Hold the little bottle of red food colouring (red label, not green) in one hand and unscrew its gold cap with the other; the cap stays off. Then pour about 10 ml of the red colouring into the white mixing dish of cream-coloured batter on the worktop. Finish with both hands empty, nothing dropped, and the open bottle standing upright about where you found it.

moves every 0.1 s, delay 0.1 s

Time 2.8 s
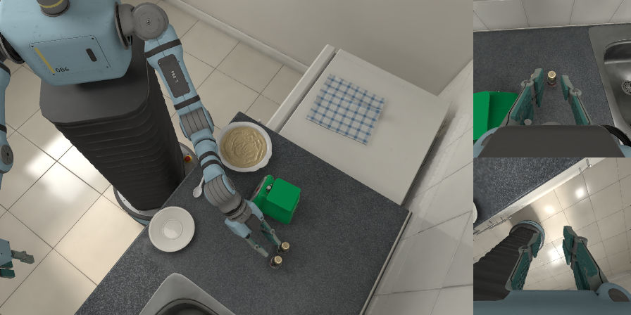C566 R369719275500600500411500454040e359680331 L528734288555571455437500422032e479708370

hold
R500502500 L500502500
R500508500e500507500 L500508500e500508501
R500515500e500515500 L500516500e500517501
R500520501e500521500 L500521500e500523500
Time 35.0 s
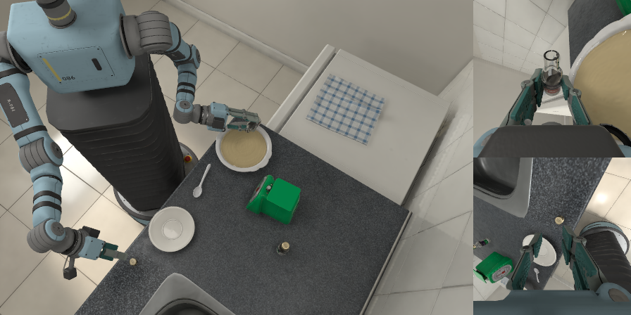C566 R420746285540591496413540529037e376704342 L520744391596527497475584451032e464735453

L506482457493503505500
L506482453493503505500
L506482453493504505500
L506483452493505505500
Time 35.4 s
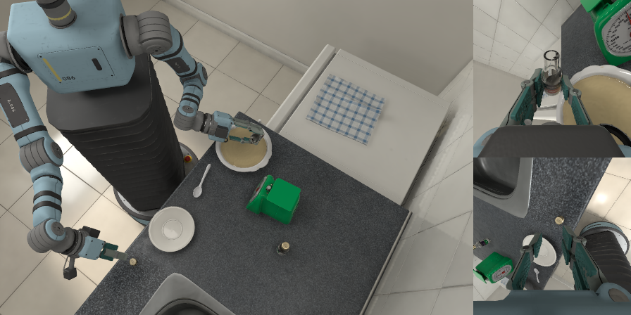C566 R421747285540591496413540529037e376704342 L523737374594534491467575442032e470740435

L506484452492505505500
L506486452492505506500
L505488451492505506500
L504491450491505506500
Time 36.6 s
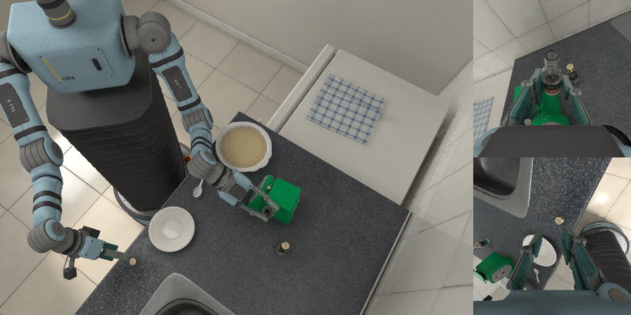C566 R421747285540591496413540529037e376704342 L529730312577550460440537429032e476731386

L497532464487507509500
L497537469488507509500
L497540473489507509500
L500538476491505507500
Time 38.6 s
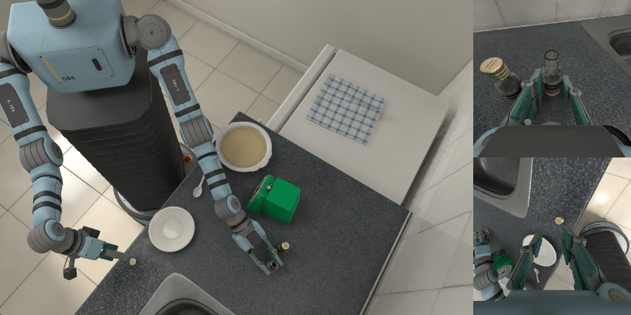C566 R421747285540591496413540529037e376704342 L534767280557550435425500434033e478716368

hold
L499498501
L496495504
L492492509
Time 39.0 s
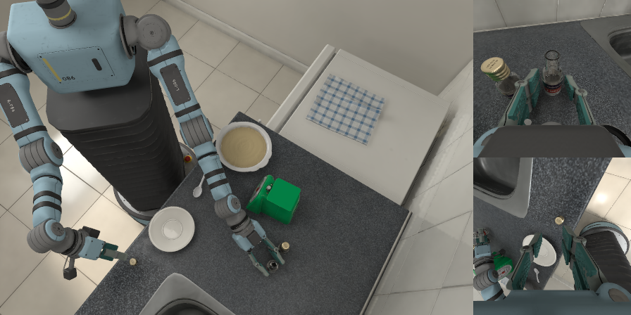C566 R421747285540591496413540529037e376704342 L534767280557550435425500434046e478716368

L488489513
L487486515
L487483515
L487480514
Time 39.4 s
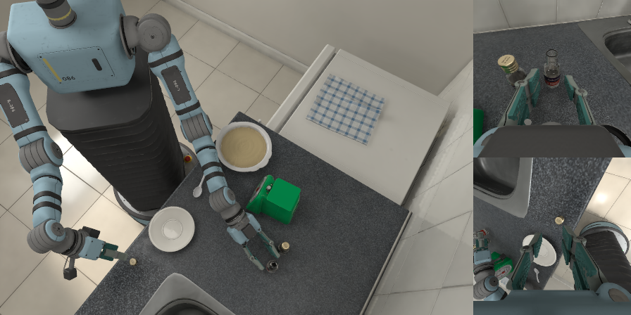C566 R421747285540591496413540529037e376704342 L530763284557551435425500434046e476726378

L487475514
L489472513
L490469512
L490472510499500500514
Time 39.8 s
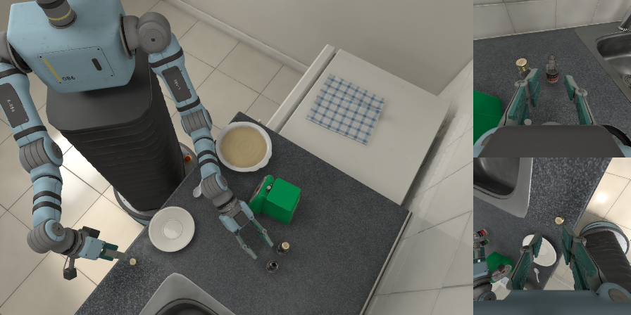C566 R420747285541591496413540529037e376704342 L523752291557550435425500434046e476732386

L492477508
L496486505
L499494502
hold
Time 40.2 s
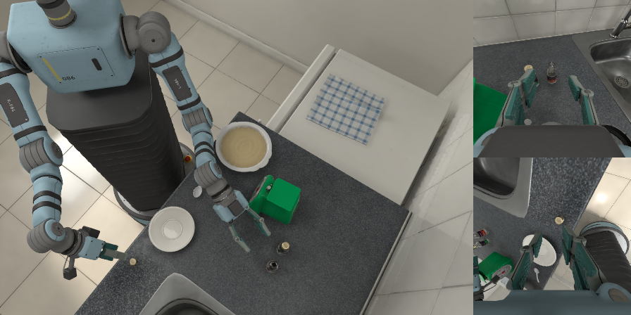C566 R420746285540591496413540529037e376704342 L520742295557550434425499434060e476733389

hold
hold
hold
hold
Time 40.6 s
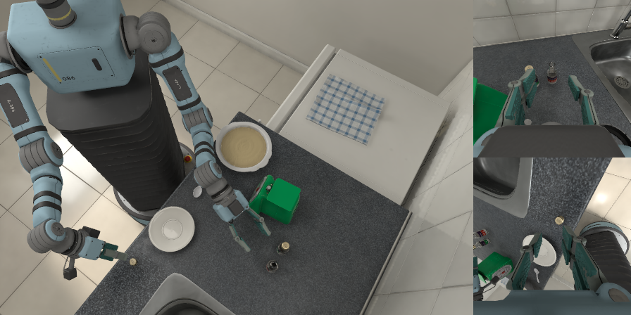C566 R421747285540591496413540529037e376704342 L520742295557550435425499434060e476733389

hold
hold
hold
hold
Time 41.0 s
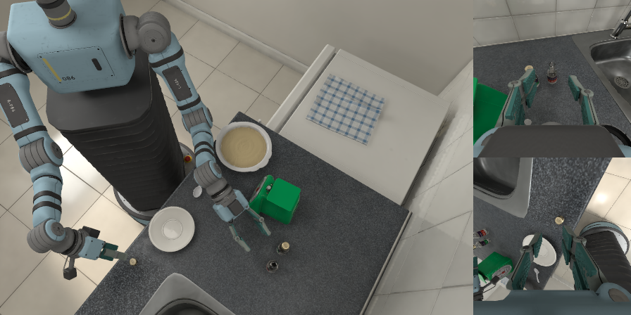C566 R421747285540591496413540529037e376704342 L520742295557550435425499434060e476733389

hold
hold
hold
hold
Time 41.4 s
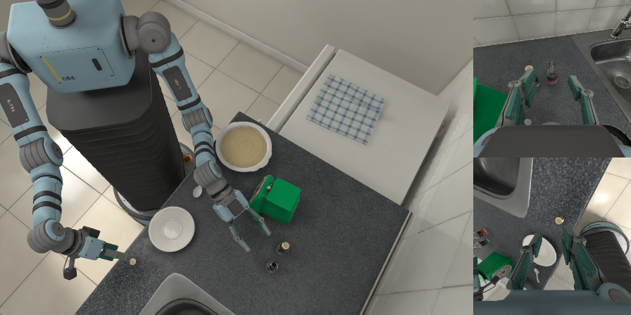C566 R421747285540591496413540529037e376704342 L520742295557550435425499434060e476733389

hold
hold
hold
hold
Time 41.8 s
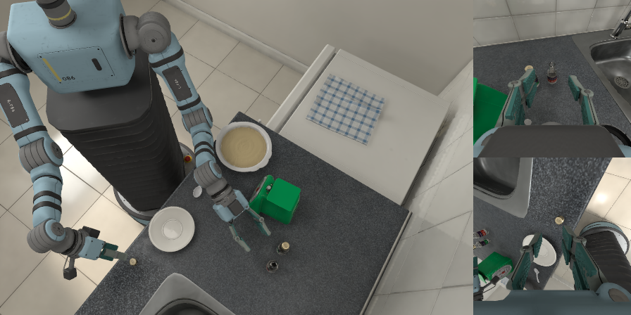C566 R421747285540591496413540529037e376704342 L520742295557550435425499434060e476733389

done
